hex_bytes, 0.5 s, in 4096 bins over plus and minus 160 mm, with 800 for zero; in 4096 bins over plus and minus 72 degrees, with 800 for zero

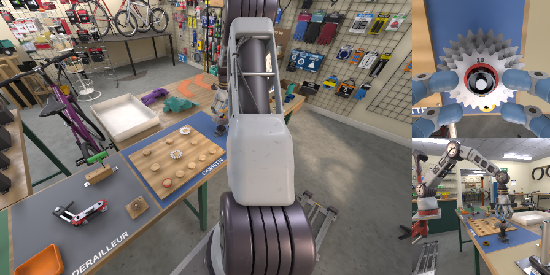R 89 494 760, 0 100 0, 73 0 69, 38, tips 18 -28 130, 18 27 130, -18 27 130, -18 -27 130. Base. Camera 631, 0 67 75, 100 0 0

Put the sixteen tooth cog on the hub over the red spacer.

8008007F580080080035A80062F8DE8009E08E88009E08E88006298E8800800800
